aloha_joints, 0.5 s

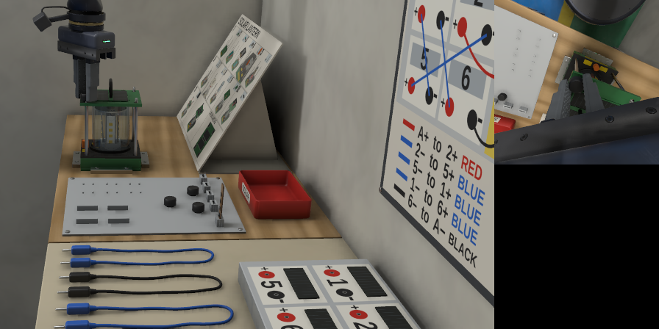R joints 4 22 111 0 48 135, 393 -24 953, 0 0 -100, -65 76 0, 20. Torso joints 520. Base. Camera 425 -1413 1283, 19 93 -31, 98 -18 7
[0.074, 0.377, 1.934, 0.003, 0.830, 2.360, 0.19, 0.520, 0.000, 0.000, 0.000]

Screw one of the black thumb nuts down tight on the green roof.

[0.074, 0.373, 1.937, 0.002, 0.829, 2.490, 0.32, 0.520, 0.000, 0.000, 0.000]
